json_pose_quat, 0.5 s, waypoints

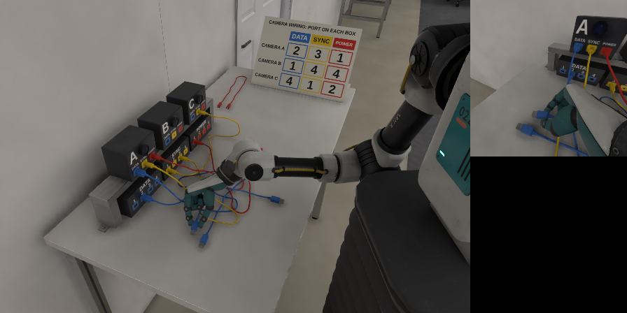R 479 -263 27, 17 52 -83, 95 -32 0, 4, tips 14 33 125, 16 58 126, 6 45 62, -10 43 56, -22 41 51. Base. Camera 398 350 722, -3 -79 -62, -100 3 1
{"arm": {"position": [0.479, -0.263, 0.027], "rotation": [0.169, -0.777, -0.559, -0.233], "gripper": 0.004, "thumb": [0.014, 0.033, 0.125], "index": [0.016, 0.058, 0.126], "middle": [0.006, 0.045, 0.062], "ring": [-0.010, 0.043, 0.056], "little": [-0.022, 0.041, 0.051]}, "base": [0.000, 0.000, 0.000]}

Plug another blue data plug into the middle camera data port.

{"arm": {"position": [0.478, -0.263, 0.015], "gripper": 0.000, "thumb": [0.015, 0.044, 0.122], "index": [0.018, 0.047, 0.122], "ring": [-0.010, 0.043, 0.055], "little": [-0.021, 0.041, 0.051]}}
